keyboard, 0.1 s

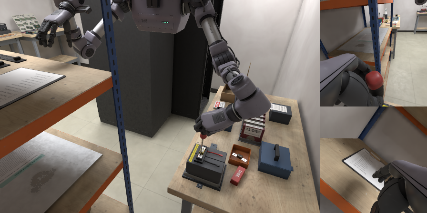R -408 212 833, -11 97 -23, -33 -26 -91, 96, tips 15 -12 123, 26 105 124, 5 106 125, -16 106 122, -40 102 103. L 178 481 634, -7 88 48, 99 0 15, 25, tips 15 -27 124, 22 -67 125, 5 -66 125, -12 -43 56, -28 -41 51. Base. Camera 755, 0 52 85, 100 0 0

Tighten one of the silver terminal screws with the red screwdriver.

L> x15
